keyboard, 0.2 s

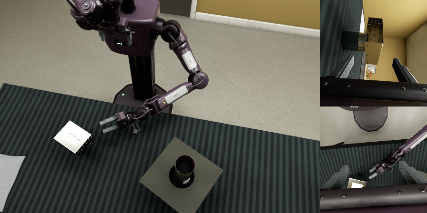R -189 922 848, 0 100 0, 98 0 -20, 110. L -287 1305 604, -92 0 -39, 0 -100 0, 85. Camera 2319, 0 87 49, 100 0 0

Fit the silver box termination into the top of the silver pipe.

L> a4 s2
